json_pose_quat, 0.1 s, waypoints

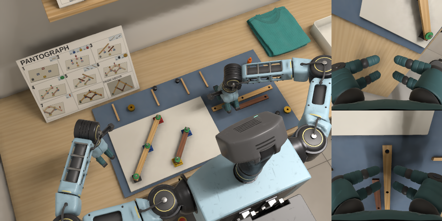R 423 -179 861, 0 0 -100, 100 1 0, 23, tips 19 -19 109, 19 20 109, -19 19 109, -19 -19 109. L 375 372 958, 0 0 -100, -91 -40 0, 24, tips 19 20 109, 19 -20 109, -19 -20 109, -19 20 109. Base. Camera -139 309 2242, 41 -16 -90, -39 -92 -1
{"right": {"position": [0.423, -0.179, 0.861], "rotation": [0.000, 0.705, 0.709, -0.001], "gripper": 0.023, "thumb": [0.019, -0.019, 0.109], "index": [0.019, 0.020, 0.109], "middle": [-0.019, 0.019, 0.109], "ring": [-0.019, -0.019, 0.109]}, "left": {"position": [0.375, 0.372, 0.958], "rotation": [0.001, -0.838, 0.546, -0.002], "gripper": 0.024, "thumb": [0.019, 0.020, 0.109], "index": [0.019, -0.020, 0.109], "middle": [-0.019, -0.020, 0.109], "ring": [-0.019, 0.020, 0.109]}, "base": [0.000, 0.000, 0.000]}

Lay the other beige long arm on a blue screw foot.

{"right": {"position": [0.424, -0.179, 0.830], "rotation": [-0.001, 0.708, 0.706, -0.001], "gripper": 0.024, "thumb": [0.019, -0.020, 0.109], "index": [0.019, 0.019, 0.109], "ring": [-0.019, -0.019, 0.108]}, "left": {"rotation": [0.002, -0.841, 0.541, 0.000], "middle": [-0.019, -0.019, 0.108], "ring": [-0.019, 0.019, 0.108]}}
